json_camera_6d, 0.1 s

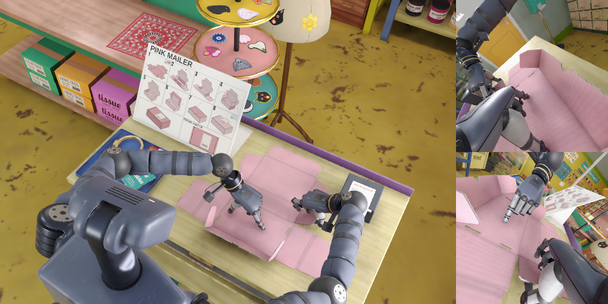R 252 209 1547, -9 58 81, -76 -56 32, 30, tips 16 16 107, 16 78 107, 6 44 74, -10 40 66, -22 39 60. L 60 215 1543, -1 63 77, -86 -40 32, 74, tips 15 13 123, 15 -107 123, 6 -44 74, -10 -41 66, -21 -39 59. Base. Camera 2190, 1 -64 -76
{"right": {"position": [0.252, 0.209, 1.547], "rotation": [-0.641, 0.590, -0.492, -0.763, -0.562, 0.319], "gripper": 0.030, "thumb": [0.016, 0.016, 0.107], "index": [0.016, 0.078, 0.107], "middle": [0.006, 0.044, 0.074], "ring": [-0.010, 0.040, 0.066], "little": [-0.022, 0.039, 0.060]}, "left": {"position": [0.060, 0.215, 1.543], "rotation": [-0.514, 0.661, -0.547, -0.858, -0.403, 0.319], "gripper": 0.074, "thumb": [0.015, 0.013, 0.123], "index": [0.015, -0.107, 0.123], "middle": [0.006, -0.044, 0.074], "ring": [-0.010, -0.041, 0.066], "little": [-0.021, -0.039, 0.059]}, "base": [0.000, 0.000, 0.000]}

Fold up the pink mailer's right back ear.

{"right": {"position": [0.242, 0.191, 1.541], "rotation": [-0.641, 0.586, -0.495, -0.762, -0.562, 0.321], "gripper": 0.030, "thumb": [0.016, 0.016, 0.107], "index": [0.016, 0.078, 0.107], "middle": [0.006, 0.044, 0.074], "ring": [-0.010, 0.040, 0.066], "little": [-0.021, 0.039, 0.060]}, "left": {"position": [0.059, 0.228, 1.560], "rotation": [-0.513, 0.652, -0.558, -0.858, -0.400, 0.322], "gripper": 0.059, "thumb": [0.016, -0.001, 0.126], "index": [0.014, -0.112, 0.120], "middle": [0.006, -0.044, 0.075], "ring": [-0.010, -0.041, 0.066], "little": [-0.022, -0.039, 0.060]}, "base": [0.000, 0.000, 0.000]}
